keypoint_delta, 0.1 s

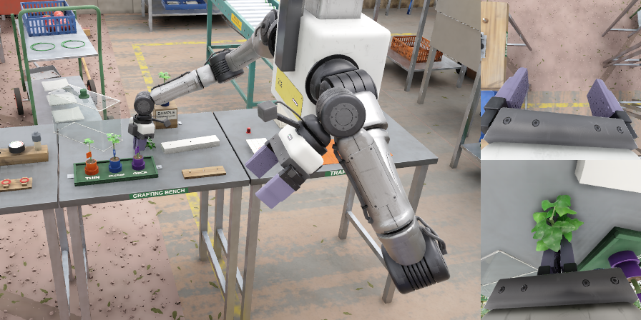R -324 999 1756, -13 98 -11, 66 0 -75, 5. L 64 493 767, -68 71 -16, -15 7 99, 94. Camera 1020, 3 51 86, 100 -5 0

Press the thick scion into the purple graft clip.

R500494499503500497497500504 L500500500500500500500500500
